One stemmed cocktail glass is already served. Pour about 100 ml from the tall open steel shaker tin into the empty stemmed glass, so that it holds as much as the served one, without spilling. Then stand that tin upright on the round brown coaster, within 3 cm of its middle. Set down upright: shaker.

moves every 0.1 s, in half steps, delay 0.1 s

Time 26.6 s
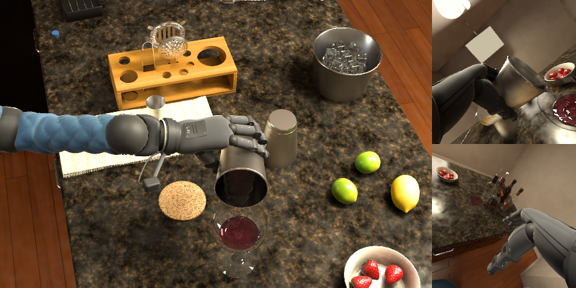C551 R437703335500600500587500452096t517487622i529606624m506607625r482607621e379662277 L519744436558580516421560487074t517497626i528407626m506407626r483408621e406751456

L496492498506500501500i501517501m499506500
L496490498i501517501m499506499
L496492498502500498500i501517501m499506499
Li501517501m499506500
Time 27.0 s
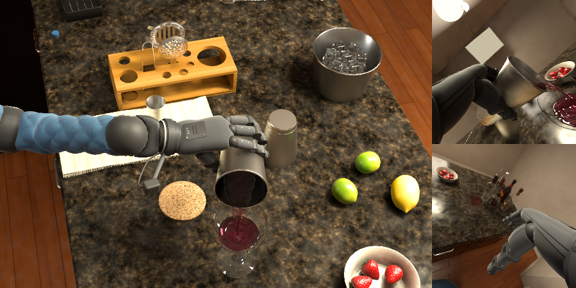C551 R437703335500600500587500452096t517487622i529606624m506607625r482607621e379662277 L519743436558579518421561489074t517497626i528407626m506407625r483408621e407751456

Li501517501m499506500
Li501517501m499506500
Li501517501m499506500
Li501517501m499506500
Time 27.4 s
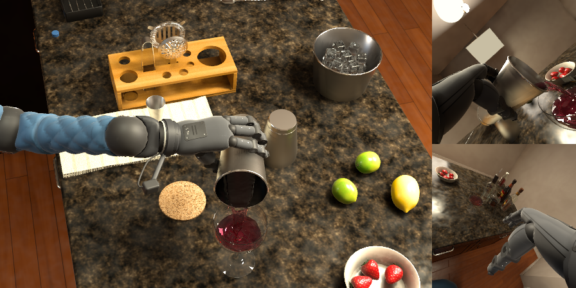C551 R437703335500600500587500452096t517487622i529606624m506607625r482607621e379662277 L519743436559579518421561489074t517497626i528407626m506407626r483408621e407751456

Li501517501m499506500
Li501517501m499506500
Li501517501m499506500
Li501517501m499506500
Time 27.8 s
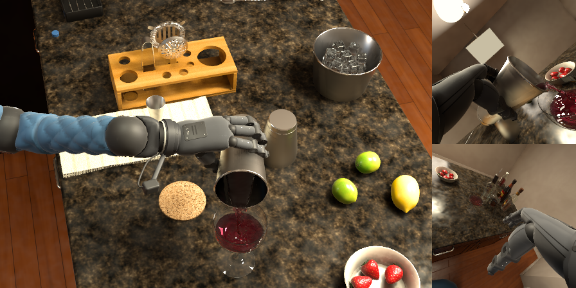C551 R437703335500600500587500452096t517487622i529606624m506607625r482607621e379662277 L519743436558579518421561489074t517497626i528407626m506407626r483408621e407751456

Li501517501m499506500
Li501517501m499506500
Li501517501m499506500
L496492498502500500500i501517501m499506500
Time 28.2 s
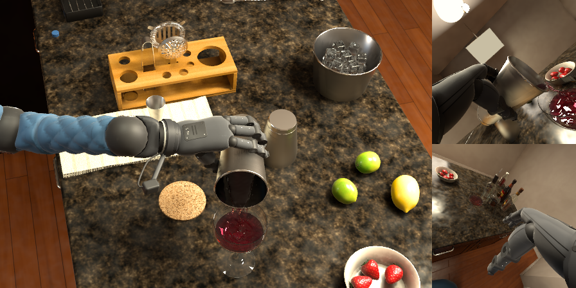C551 R437703335500600500587500452096t517487622i529606624m506607625r482607621e379662277 L519743436558579518421561489074t517497626i528407626m506407626r483408621e407751456

L496492498504500500500i501517501m499506500
Li501517501m499506500
L496496500500500500500i501517501m499506500
Li501517501m499506500
